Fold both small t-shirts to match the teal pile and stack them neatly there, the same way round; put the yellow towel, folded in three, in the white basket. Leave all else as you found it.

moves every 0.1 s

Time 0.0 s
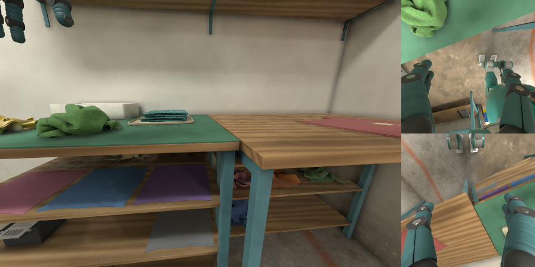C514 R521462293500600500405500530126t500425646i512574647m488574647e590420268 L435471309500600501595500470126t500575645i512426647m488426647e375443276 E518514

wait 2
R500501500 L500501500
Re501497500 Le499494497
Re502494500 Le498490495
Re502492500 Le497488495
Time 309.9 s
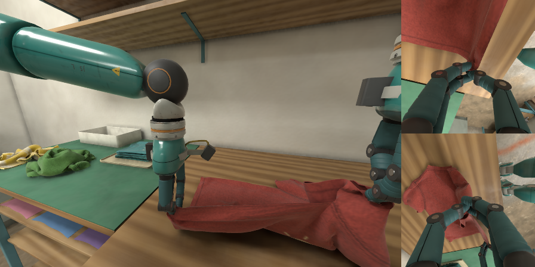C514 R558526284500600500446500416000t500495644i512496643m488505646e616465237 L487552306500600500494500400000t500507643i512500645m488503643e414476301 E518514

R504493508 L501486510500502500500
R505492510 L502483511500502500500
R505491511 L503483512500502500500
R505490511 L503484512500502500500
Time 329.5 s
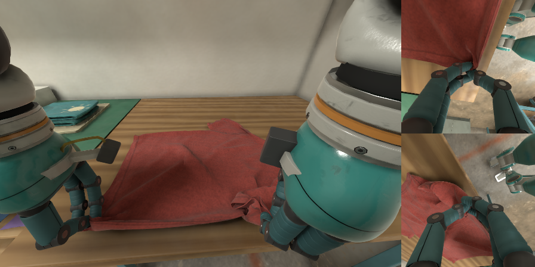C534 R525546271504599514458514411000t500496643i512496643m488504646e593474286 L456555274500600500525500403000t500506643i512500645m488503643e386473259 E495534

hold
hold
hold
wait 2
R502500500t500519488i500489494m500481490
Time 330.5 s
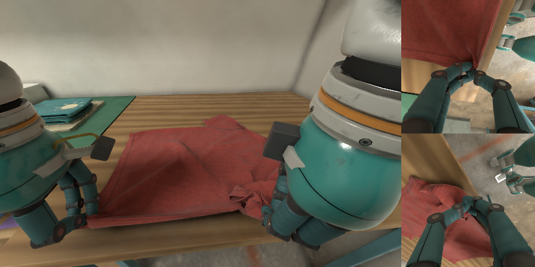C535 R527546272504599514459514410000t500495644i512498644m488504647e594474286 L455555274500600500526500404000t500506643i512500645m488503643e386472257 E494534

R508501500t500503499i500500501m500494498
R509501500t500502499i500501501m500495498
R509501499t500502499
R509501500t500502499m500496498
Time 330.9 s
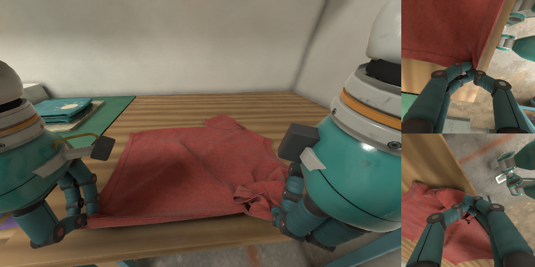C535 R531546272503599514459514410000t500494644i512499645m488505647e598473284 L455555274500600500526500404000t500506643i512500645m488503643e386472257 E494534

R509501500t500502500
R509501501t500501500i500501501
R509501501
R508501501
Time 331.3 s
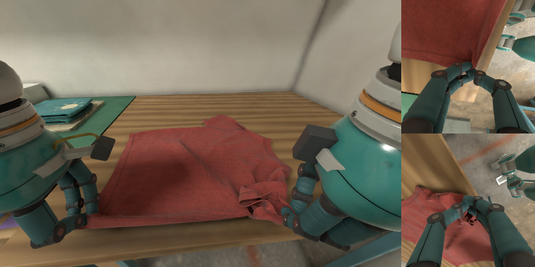C535 R535547272504599514459514410000t500494645i512499645m488505647e602472282 L455555274500600500526500404000t500506643i512500645m488503643e386472257 E494534

R507501500
R505501500
R504501500
R502500500
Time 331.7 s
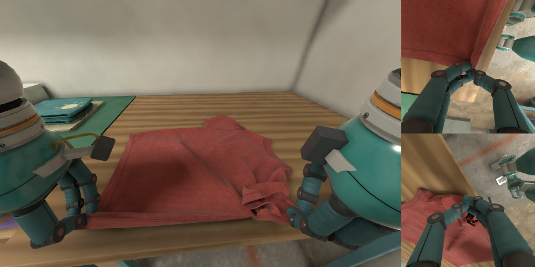C535 R536547272503599514459514410000t500494645i512499645m488505647e605472281 L455555274500600500526500404000t500506643i512500645m488503643e386472257 E494534

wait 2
Ri500502501
Rt500503499i500500499m500494498
R499500500t500511495i500494497m500488495
R497499500t500520488i500487493m500481490
R496499500t500525484i500484490m500477487
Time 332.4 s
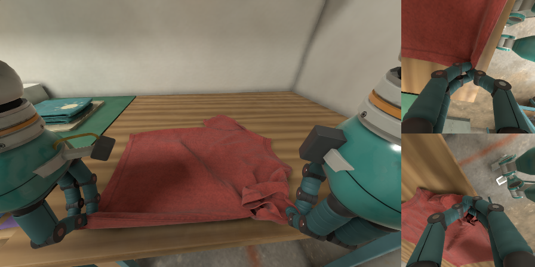C535 R536547272504599514459514410000t500495645i512497644m488504647e604472281 L455555274500600500526500404000t500506643i512500645m488503643e386472257 E494534

R496499500
R498499500
Ri500486492
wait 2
R499498500 L500499501
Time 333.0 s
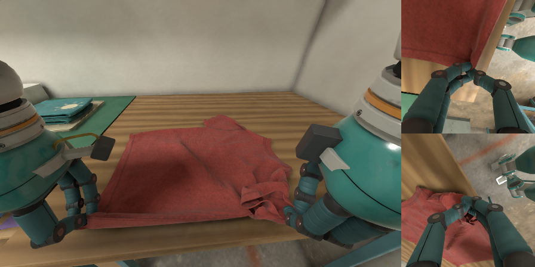C535 R535547272504599514459514410000t500496644i512496643m488504647e603472282 L455555274500600500526500404000t500506643i512500645m488503643e386472257 E494534

R497495500499500500500 L500498501
R496491500 L500497502
R495489500498499500500 L499497502
R494487501498499500500 L499496503
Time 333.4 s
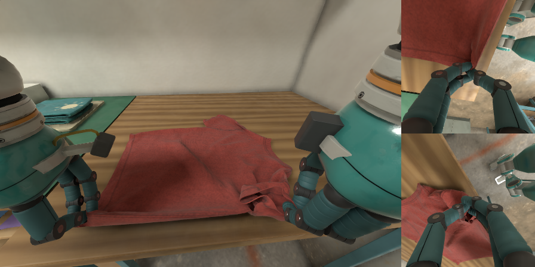C535 R533543272503599512459512410000t500496644i512496643m488504647e602470283 L455554275500600500526500404000t500506643i512500645m488503643e386472257 E494534

R493486503498499501500 L499495504
R494485503497499501500 L500495504
R495486503497498500500 L500495503
R495486504498498500500 L499496503
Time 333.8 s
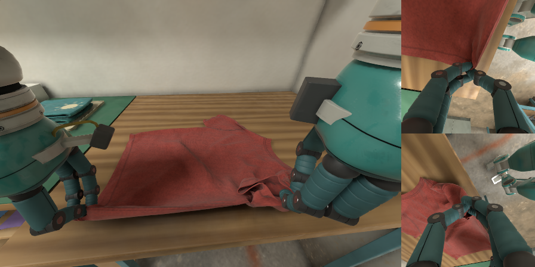C535 R531537273502600508461509408000t500496644i512496643m488504647e601465283 L455552276500600500526500404000t500506643i512500645m488503643e386470257 E494534

R496486505498499500500 L499496504
R496486506498499501500 L499496504
R497487506498499501500 L500496503
R497488508498499500500 L500497503
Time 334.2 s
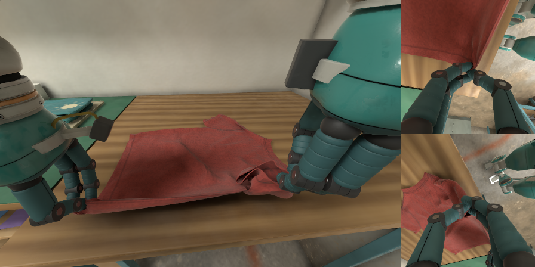C535 R529531275501600506463506407000t500496644i512496643m488504647e601461283 L455550278500600500526500404000t500506643i512500645m488503643e386469257 E494534

R497488509498499500500 L499497504
R497488510498498500500 L499497505
R498488512 L499496505
R498488513499499501500 L500497504
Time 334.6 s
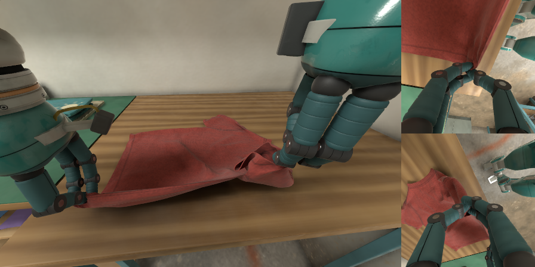C535 R528526279501600503464503407000t500496644i512496643m488504647e601458283 L454548279500600500526500404000t500506643i512500645m488503643e386468257 E494534

R498489513498499501500 L500497504
R498490513 L500498503
R498492511499499500500 L499498503
R499494508499499500500 L499499502
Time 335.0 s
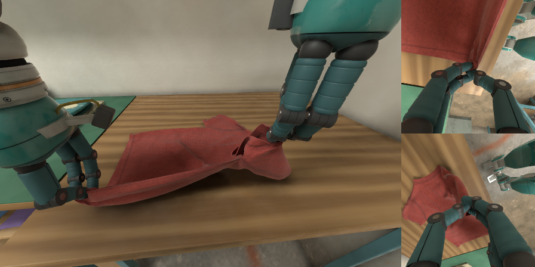C535 R527522285500600501466501406000t500496644i512496643m488504647e601456283 L454547281500600500526500403000t500506643i512500645m488503643e386468258 E494534

R500496506 L500499502
R500498504
hold
hold
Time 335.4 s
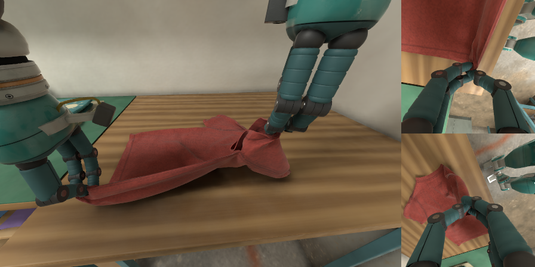C535 R527520286500600500466500406000t500496644i512496643m488504647e601456283 L454547281500600500526500404000t500506643i512500645m488503643e386467258 E494534

hold
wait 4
R499503500500499500500 L500501499
R498506500 L500502497
R498509500500498500500 L500503496
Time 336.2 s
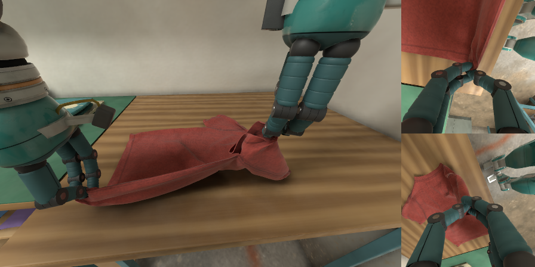C535 R526522286500600500467500406000t500496644i512496643m488504647e600457283 L454548281500600500526500403000t500506643i512500645m488503643e386468258 E494534

R497512500500498500500 L500503496
R496514501500497500500e496505503 L500504496
R496515501500497500500 L500504496
R497514503500495500500 L500503498
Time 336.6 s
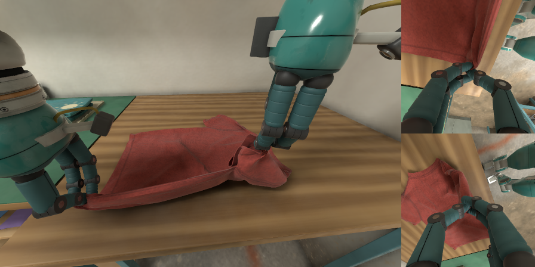C535 R525528287500600500471500404000t500496644i512496643m488504647e599459284 L454549279500600500526500404000t500506643i512500645m488503643e386469257 E494534

R498514505500494500500 L500503500
R498512509500493500500 L500503503
R498511511500492500500 L500502504
R498510514500492500500 L499502505
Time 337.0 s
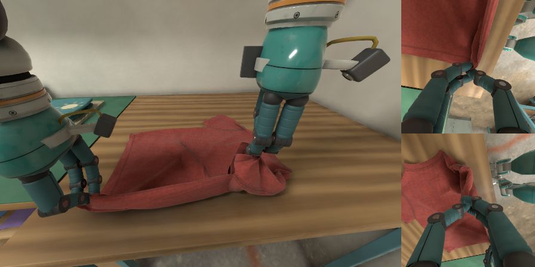C535 R524533291501600500482500402000t500496644i512496643m488504647e597463285 L454550280500600500526500403000t500506643i512500645m488503643e386469258 E494534

R498510516500492501500 L499502506
R497509517500492501500 L499502506
R498509518501492500500 L499502506
R498509518501492500500 L499502506
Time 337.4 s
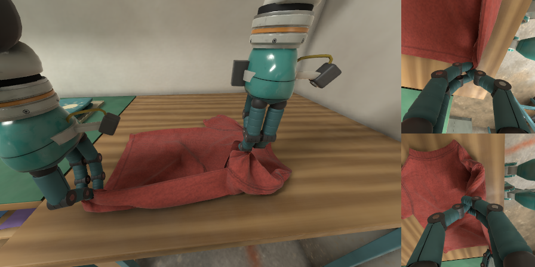C535 R523537298500600500494500400000t500496644i512496643m488504647e595465286 L454551283500600500526500403000t500506643i512500645m488503643e386470258 E494534

R497510517500492500500 L499502506
R497510516498493500500 L500502506499500500500
R498510516497492500500 L500503506497500499500
R498511515495492499500 L499503506496500499500
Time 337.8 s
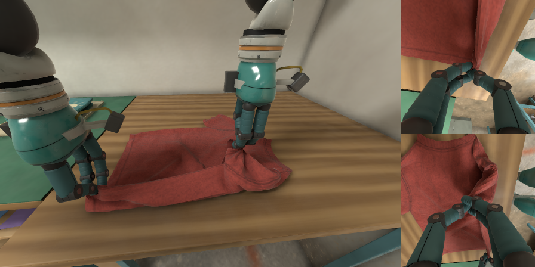C535 R522542305500600497506497400000t500496644i512496643m488504647e593468287 L453552285501600497526497404000t500506643i512500645m488503643e387471259 E494534

R498511515494492499500 L499503505495500499500
R498511514494492500500 L499503505495500500500
R499511515495492500500 L499503506496500500500
R499511515495492499500 L499503506496500500500
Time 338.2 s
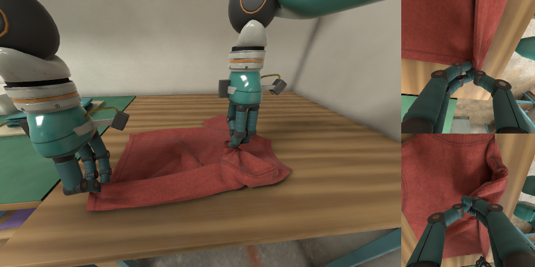C535 R521547311502599488517488402000t500496644i512496643m488504647e587472289 L453554288501600490526491404000t500506643i512500645m488503643e389472260 E494534

R498511515494492499500 L499504506495500499500
R497511514494492499500 L500504505495500499500
R498511514495492499500 L500504505495500500500
R499509513495493499500 L499503505496500500500
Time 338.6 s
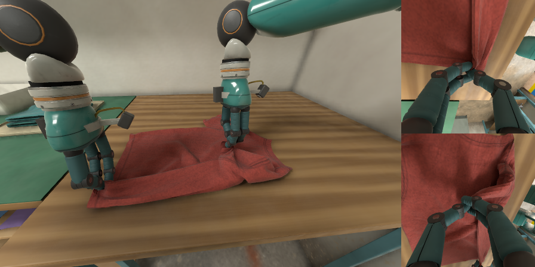C535 R520551317505598479528479406000t500496644i512496643m488504647e580476291 L453555290502599483526483405000t500506643i512500645m488503643e391473262 E494534

R499508511496494500500 L499503504497500500500
R499506508497495500500 L499502503497500500500
R499504505498497500500 L500502502
R500502503 L500501501499500500500
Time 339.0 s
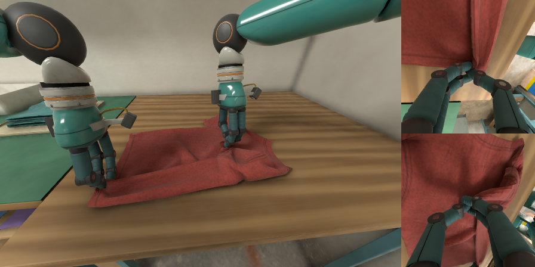C535 R520553320507597475534474409000t500496644i512496643m488504647e574478291 L453556291502598480526480406000t500506643i512500645m488503643e392474263 E494534

R500501501500499500500
hold
hold
R499501502t500522486i500487492m500479488 L500501501
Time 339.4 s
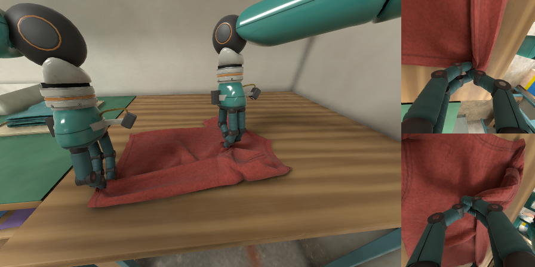C535 R520554320507597475534475410000t500496644i512496643m488504647e574479292 L453556291502598479526480406000t500506643i512500645m488503643e393474263 E494534

R499502503t500513491i500496496m500488492 L500501502t500488493i500509494m500505496
R499503503t500495499i500513501m500505498 L500502502t500503499i500493499m500490501
R500503503t500482502i500520503m500518500 L500502502t500514502i500482501m500484502
Rt500478503i500518503m500520501 Lt500517503i500480502m500481503
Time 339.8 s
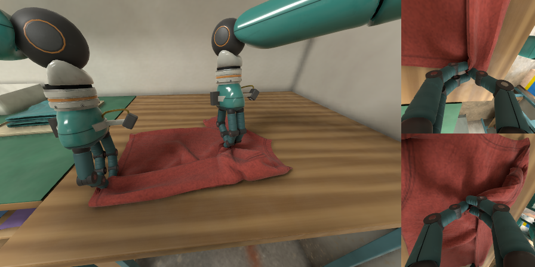C535 R520555321507597475534475410006t500487644i512508645m488512646e573479292 L453557292502598479526480406004t500512643i512490645m488494644e393475263 E494534

Rt500480503i500519503m500519501 Lt500517504i500483502m500477504
Rt500492500m500508500 Lt500507502i500492501m500488502
Rt500499500m500502500 Lt500501501i500498500m500495501
Lt500498500i500501500
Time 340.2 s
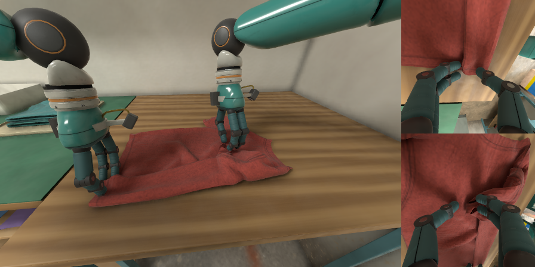C535 R520555321507597475534475410031t500475645i512523647m488524646e573479292 L453557292502598479526480406026t500522646i512479647m488479647e393475263 E494534

Lt500497499i500502499m500503499
Rm500499500 Lt500494498i500505499m500505499
Lt500499500i500501500m500501500
Lt500501500
hold
R500500501t500499500i500501500m500501500 L500500501t500504500i500497500m500497500
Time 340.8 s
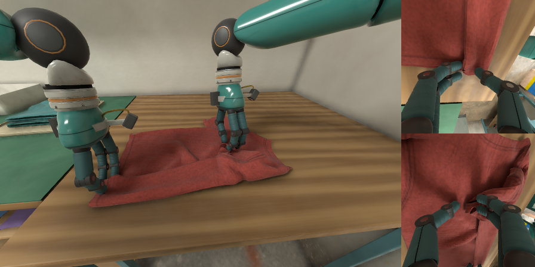C535 R520555321507597475534475410030t500476646i512523647m488523646e573479292 L453557292502598479526480406023t500521645i512481646m488481647e393475263 E494534

R499499504 L499499504m500497500
R499498507 L499499507
R499495510 L499497509501501500500e503495503
R499492512502500500500 L499494510502502500500
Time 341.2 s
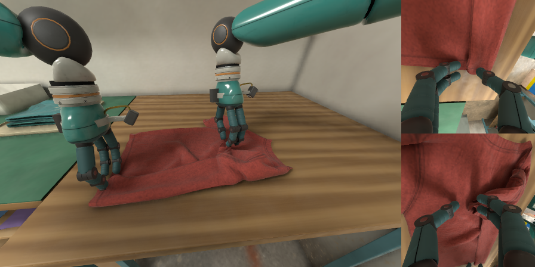C535 R519553325507597476534475410032t500475646i512524647m488524646e571479292 L452556295502598480525480405028t500523645i512478646m488478647e394474264 E494534

R500485512506500501500e504486501 L499486511505504500500
R502481511508500502500 L499479510507505499500
R504483510508500503500 L500481511507506499500
R505491510506500502500 L500488511505505500500
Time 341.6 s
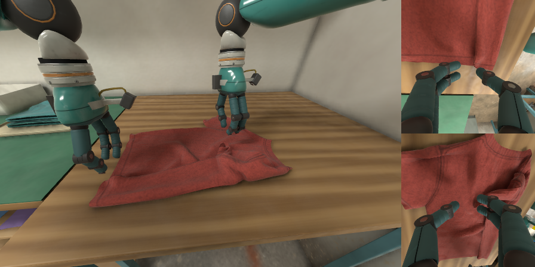C535 R520547330504599486535486407032t500475646i512524647m488524646e574474292 L452549300501599489518489402028t500523645i512478646m488478647e393470264 E494534

R507496511504500501500 L502493514504504500500
R508497512503500501500 L503495516503504500500
R509498511503499501500 L506496516502504500500
R511499511503499501500 L509496517502504500500
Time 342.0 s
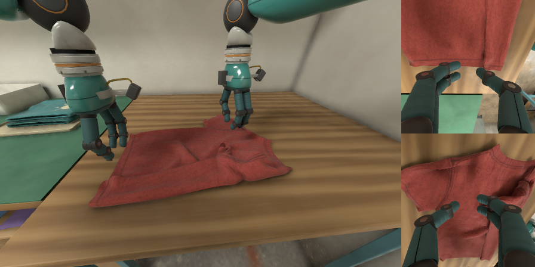C535 R524546335503600491536491407032t500475646i512524647m488524646e577473292 L454547306501600493512493401028t500523645i512478646m488478647e395469266 E494534

R514499511503500501500 L511497518502503500500
R515500511503500501500 L512498519502503500500
R516500511 L514498520503503500500
R518499511503499500500 L516498521503504500500
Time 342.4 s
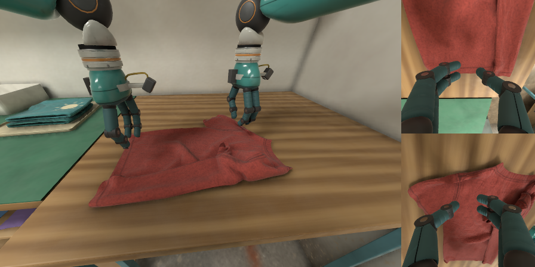C535 R530545340502600494536494407032t500475646i512524647m488524646e581472291 L459546315501600496507496400028t500523645i512478646m488478647e402469270 E494534

R519499511503499501500 L518498522502504500500
R521499511503499501500 L519499522502503500500
R520500510 L518500521502503500500
R518500508502500500500e509496497 L516500519502502500500
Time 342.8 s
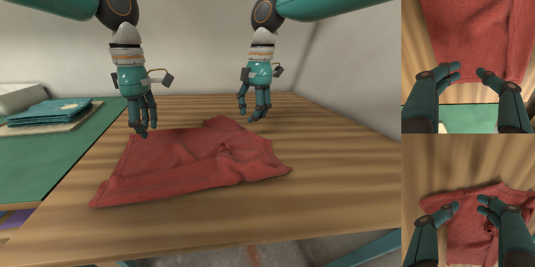C535 R539545344501600498537498407032t500475646i512524647m488524646e586472290 L467545324500600498503498400028t500523645i512478646m488478647e411471275 E494534

R513500506 L512499514502502500500
R510499505502500500500 L509499510
R505501502 L505501505
hold
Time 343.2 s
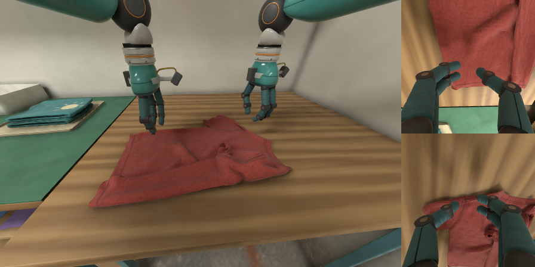C535 R542545346501600500537500407032t500475646i512524647m488524646e588471289 L470545327500600500501500400028t500523645i512478646m488478647e417471277 E494534

L500500500
hold
B501500501
B508498511
B520496528
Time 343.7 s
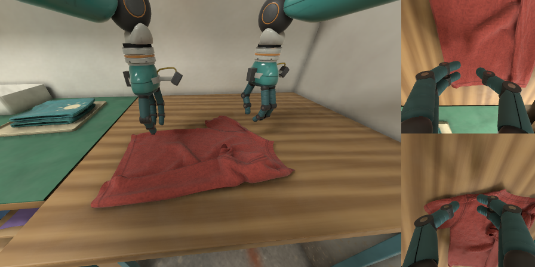C534 R542545346501600501537501407032t500475646i512524647m488524646e589472288 L470545328500600500501500400028t500523645i512478646m488478647e418471278 E494534

B532495544
B538494551
R499502503499500500500 B534494546
B523496532
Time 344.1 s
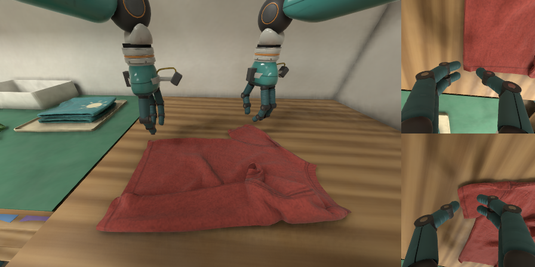C535 R542546346501600499537499407032t500475646i512524647m488524646e589471285 L470546327500600499501499400028t500523645i512478646m488478647e418471275 E494534

hold
hold
hold
R501500499
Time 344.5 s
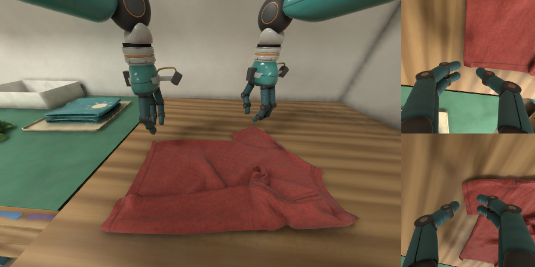C535 R542545346501600500537500407032t500475646i512524647m488524646e588472289 L470545328500600500501500400028t500523645i512478646m488478647e417471277 E494534

hold
hold
hold
R500502499t500502500i500498500m500499500 L500501499
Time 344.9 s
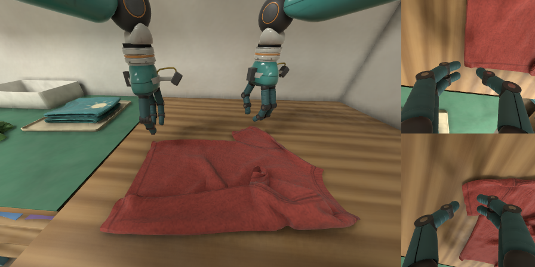C535 R542545346500600500537500407032t500475646i512524647m488524646e588471289 L470545327500600500501500400028t500523645i512478646m488478647e417471277 E494534

R500505500499499500500t500503499i500497499m500498500 L500504500
R499508500498498499500t500507498i500494498m500495499 L501507500499500500500
R498508500498498499500t500502500i500498500m500499500 L501508500499501500500
R499511500497498499500t500499501i500501501 L501510500499501500500
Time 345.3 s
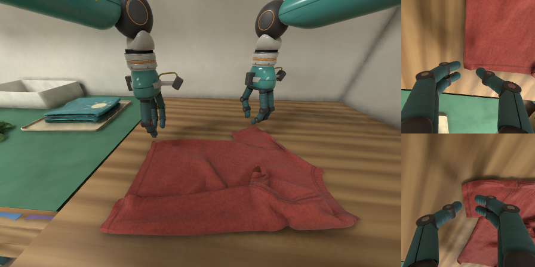C535 R542549345501600497539497408024t500479645i512520646m488521646e586473289 L471548327500600499500499400028t500523645i512478646m488478647e418473277 E494534

R499513499497497499500i500502501m500501501 L500512500499501500500
R499514499497497498500 L500513500
R500514500497497498500 L501513500499500500500
R500514500497497499500 L501513500499501500500
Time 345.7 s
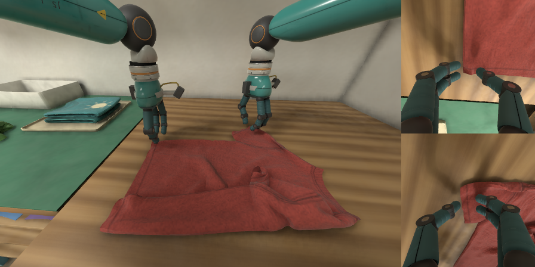C535 R542555345504600493543492410028t500477646i512522647m488522647e581477290 L471554327500600497500497400028t500523645i512478646m488478647e419476277 E494534

R500514500 L500513500499501500500
R500512501 L500511500
R499510501 L501510500
R500507500 L500508500
